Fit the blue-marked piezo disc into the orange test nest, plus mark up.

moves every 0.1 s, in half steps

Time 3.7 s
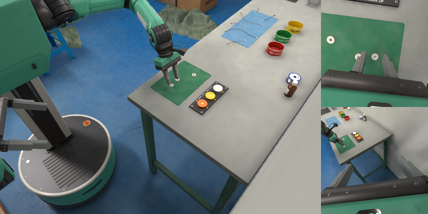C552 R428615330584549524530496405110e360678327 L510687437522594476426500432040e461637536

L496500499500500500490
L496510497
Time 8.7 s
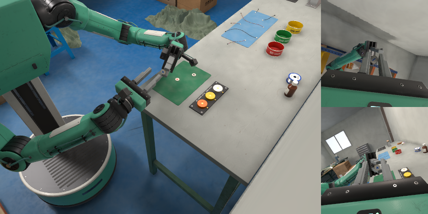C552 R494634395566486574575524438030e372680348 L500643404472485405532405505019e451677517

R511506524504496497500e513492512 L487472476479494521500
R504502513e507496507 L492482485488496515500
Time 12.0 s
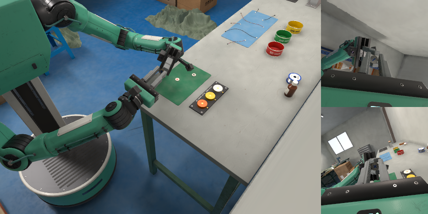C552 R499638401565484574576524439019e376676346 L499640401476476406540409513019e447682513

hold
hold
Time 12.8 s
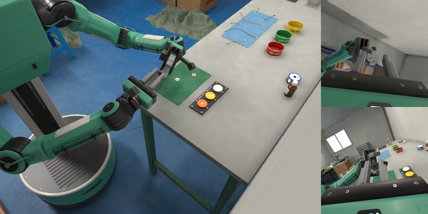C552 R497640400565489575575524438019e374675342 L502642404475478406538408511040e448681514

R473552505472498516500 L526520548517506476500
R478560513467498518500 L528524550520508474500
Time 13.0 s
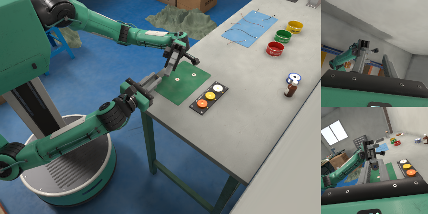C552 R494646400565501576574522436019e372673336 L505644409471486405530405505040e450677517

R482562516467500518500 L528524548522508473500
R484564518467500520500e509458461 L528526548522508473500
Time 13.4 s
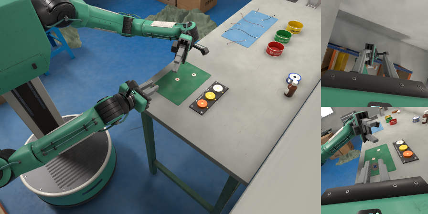C552 R491660404563528572571516432019e373665328 L511650420465508407510401488040e455668522

R487564519467500518500 L526528546520508472500
R487564519465498518500 L526530546520508472500
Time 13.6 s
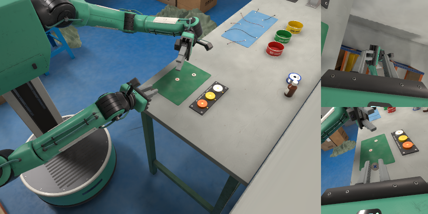C552 R490667406561541568570512430019e375662327 L515653425464518409499402481040e457664524

R490564517465498520500 L524530548522508473500
R492564517467500520500 L522530545522506473500
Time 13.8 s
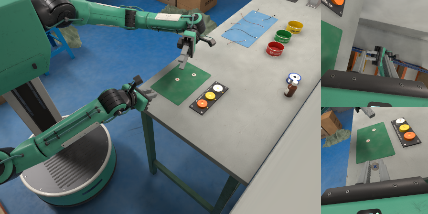C552 R490674408557553562570508429019e378659327 L518657430463529412489404473040e459660526

R494566515467500518500e536466521 L523530543522506475500
R494564515470500516500 L519526537517506478500
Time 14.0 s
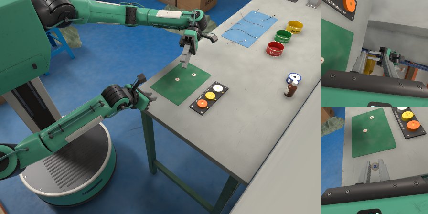C552 R489681410553564555570504428019e382655329 L520661435465539415479408466040e460657527

R496560512474500515500 L514518528515506482500
R497548508485500510500 L506508515
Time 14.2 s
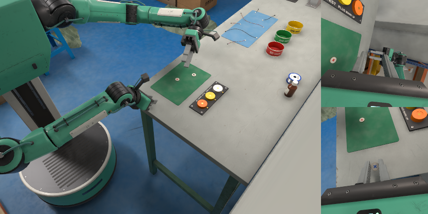C552 R489688411549572548569501428019e385653332 L523663438466546418472412462040e461654528

R497534506
R498522502 L496498499500500498500
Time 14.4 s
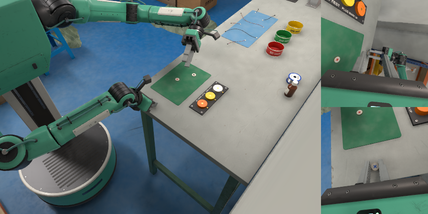C552 R489693412548574547569501428020e385654334 L523663438466547418471412462040e461654528

R498510500
R498510500
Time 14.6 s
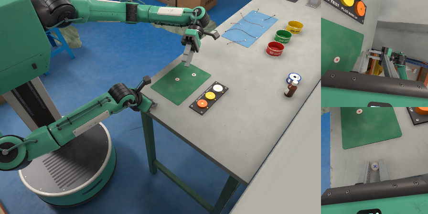C552 R489693412549574547570500428020e385655334 L523663438467547419470413462040e461654528

hold
hold
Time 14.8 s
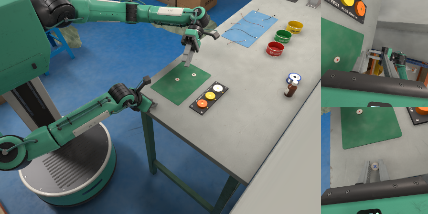C552 R489693412549574547570500428020e385655334 L523663438467547418470413462040e461654528

hold
R498506500498500502512
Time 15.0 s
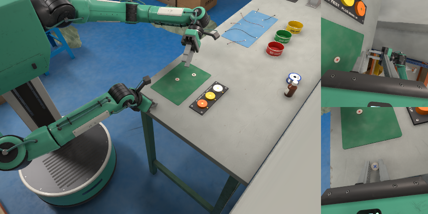C552 R489693412549574547570500428020e385655334 L523664438467547418470413462040e461654528

R498500500
hold
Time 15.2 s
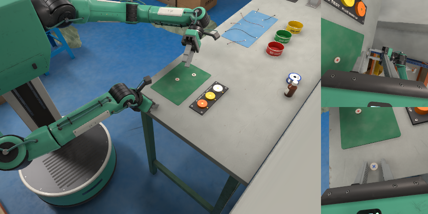C552 R490693411548574546569500428031e385654334 L523664438466547419470413461040e461654528

L496496501
hold
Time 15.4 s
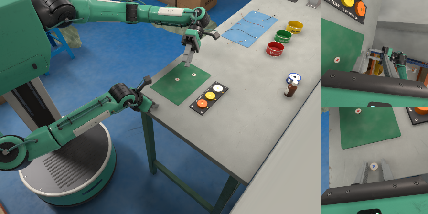C552 R490693411548574546569500428031e385654334 L523663438466547419470413462040e461654528

hold
hold
hold
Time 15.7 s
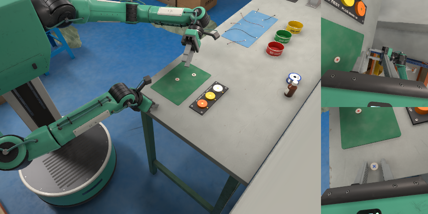C552 R490693411548574546569500428031e385654334 L523664438466547419470413461040e461654528

R490480499502500498500e499490490 L476502485508504487500
R483460492 L456506468516510474500
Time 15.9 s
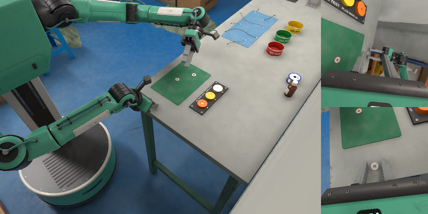C552 R489692411548574546569500428032e385654333 L521664437467550420467414460040e460654529

R467446471504500497500e477498463 L447506461516512468500
R449444455504500497500e458522454 L448508463516512468500
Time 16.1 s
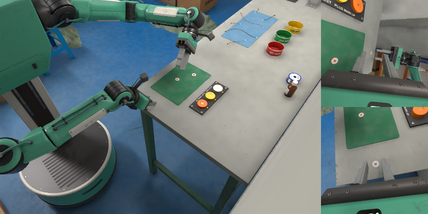C552 R486686409549573547569500428032e383653329 L516665433470559425455422457040e459653530

R437446441505500495500e441534446 L448512463518512468500
R430452436507498495500e433530443 L448512463519512466500
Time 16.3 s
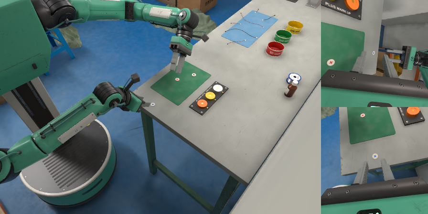C552 R480681402551571548569500428032e376657323 L510667429475567430444431454040e459651531

R426458432507498495500e428518436 L448514463516512468500
R424464431507500495500e424510435 L450516463516512468500
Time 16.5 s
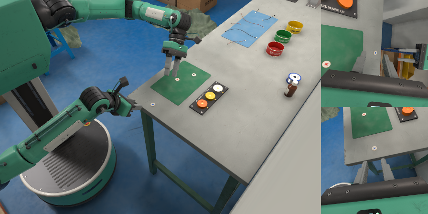C552 R472676395552569550569500428032e368659316 L505669425480574436434442452040e460649532

R426468432505500495500e423506439 L452520463516512468500
R430472436505498495500e424504446 L452522463516510468500
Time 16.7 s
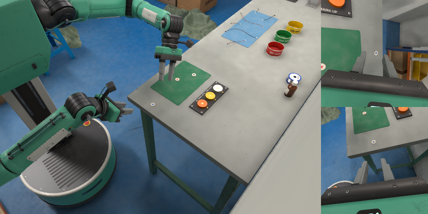C552 R464673387554567551569500428032e360659309 L500671421487580442426453452040e461646532

R440478448504498497500e435504457 L454524466516512468500
R455484462504500497500e450502469 L456526466518512468500
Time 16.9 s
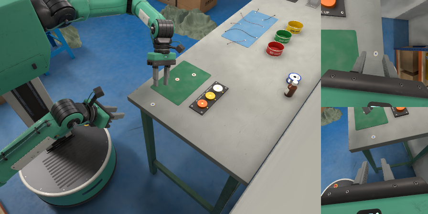C552 R457670381555565553569500428032e352660304 L495674417495585447419466453040e464642532

R475490478 L460534466518512470500
L466538469516510470500e556410471
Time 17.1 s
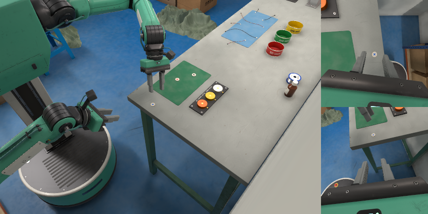C552 R454669378555564553569500428032e348660302 L491678413503589454413479455040e470633530

L476536481514510474500e534474470
L483536488511508477500e512544471
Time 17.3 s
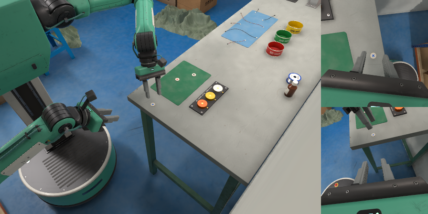C552 R455669378555564553569500428032e348659302 L489682411511590458410491457040e474628526

L487530488508506483500e503562474
L493516493505504491500e502536482
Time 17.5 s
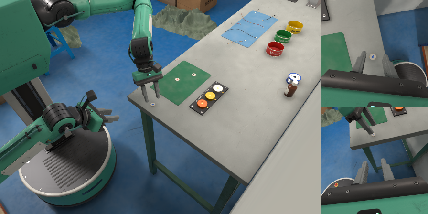C552 R455669378555564553569500428032e349660302 L488686409516591461409498459040e475635524

L496502497
hold
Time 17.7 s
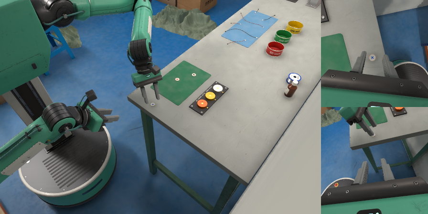C552 R455669378555564553569500428032e348659302 L487686409517591461409500460040e475636523

hold
L500508500500500500490
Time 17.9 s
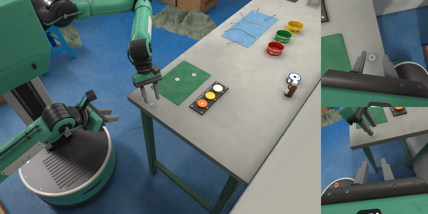C552 R455669378555564553569500428032e348659302 L488687409517591461409500460036e475636523

L500518500
L500522500
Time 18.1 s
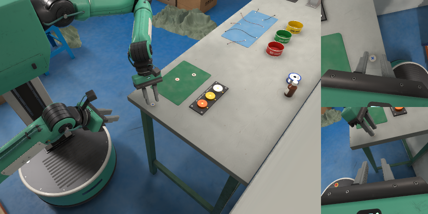C552 R455669378555564553569500428032e348659302 L488689409517591462408500460030e474638523

L500522500
L500518500
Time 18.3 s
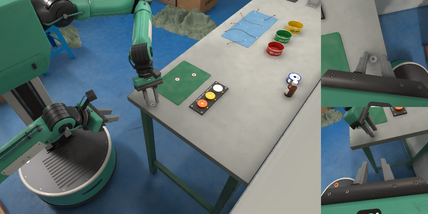C552 R455669378555564553569500428032e348659302 L488692409517591461409500460030e474639523

L498512502
L498508502
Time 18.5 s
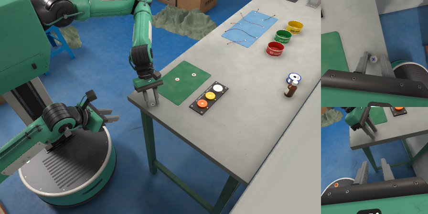C552 R455669378555564553569500428032e348659302 L488693409517591461409500460030e473640523

L498506502
L498502500
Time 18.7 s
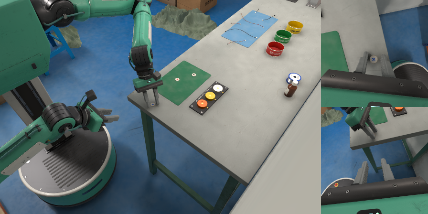C552 R455669378555564553569500428032e348659302 L488693409517591461409500460030e473641523

hold
hold
L498502500500500500497
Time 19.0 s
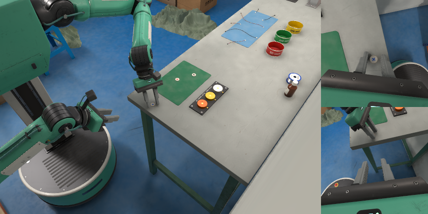C552 R455669378555564553569500428032e348659302 L488693409517591461409500460030e473641523

L498504500
L496504499500500500497
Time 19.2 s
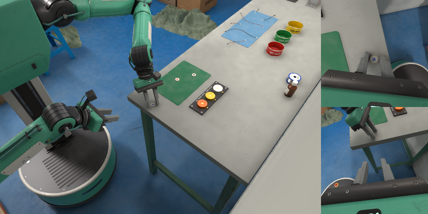C552 R455669378555564553569500428032e348659302 L488693409518591461409501459025e473641523

hold
L498504500500500500497
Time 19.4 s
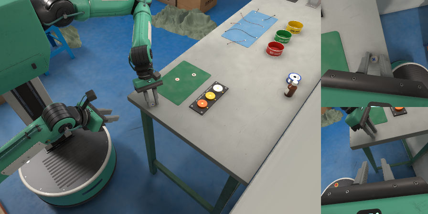C552 R455669378555564553569500428032e348659302 L488693409518591461409501460023e473641523

hold
L498504500500500500497
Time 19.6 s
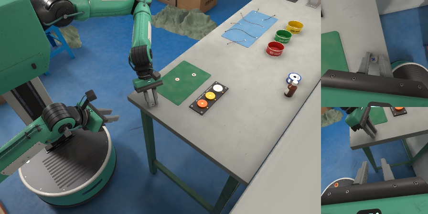C552 R454669378555564553569500428032e348659302 L488693409518591461409501460020e473641523

hold
L498504500500500500497
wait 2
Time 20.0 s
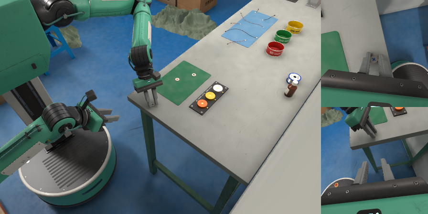C552 R455669378555564553569500428032e348659302 L488693409518590461409501460019e473641523

L504490501500498500500
L514474500498492500500
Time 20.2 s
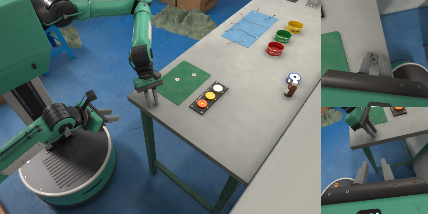C552 R455669378555564553569500428032e348659302 L489692409518590461409500458019e473640523

L535460497496484497500
L553456497495476495500
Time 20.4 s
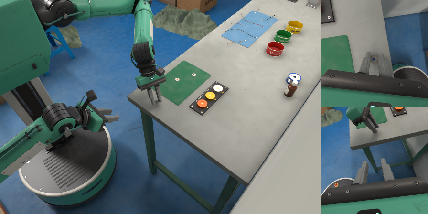C552 R455669378555564553569500428032e348659302 L494688408522590461412501452019e474639523

L573462496493470493500
L587470495493468491500
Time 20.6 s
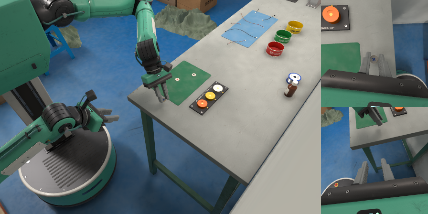C552 R455669378555564553569500428032e348659302 L503684408529588462419501442019e475640521

L594476494493466491500
L593482496493466493500
